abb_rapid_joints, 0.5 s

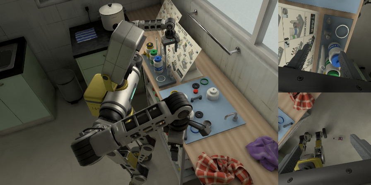R joints -16 138 44 92 -43 102 -146, 368 -270 479, 0 0 -100, 0 -100 0, 110. L joints 73 121 -68 113 -79 93 -67, 206 535 255, 0 0 -100, -88 -48 0, 66. Torso joints 446. Base. Camera 412 -639 1158, -26 63 -74, 96 26 -12
T_ROB_R: MoveAbsJ [-16.3,137.8,43.6,92.4,-42.5,102.2,-146.5], vmax, fine, tool0;
T_ROB_R: g_MoveTo 110.0;
T_ROB_L: MoveAbsJ [72.8,120.9,-67.7,113.2,-78.9,93.1,-67.0], vmax, fine, tool0;
T_ROB_L: g_MoveTo 65.5;
Set_torso [446.0];
Set_base [0.0,0.0,0.0];

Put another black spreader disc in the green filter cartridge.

T_ROB_R: MoveAbsJ [-16.3,137.9,43.6,92.3,-42.5,102.3,-146.5], vmax, fine, tool0;
T_ROB_L: MoveAbsJ [69.0,96.3,-60.1,106.1,-85.2,97.6,-67.9], vmax, fine, tool0;
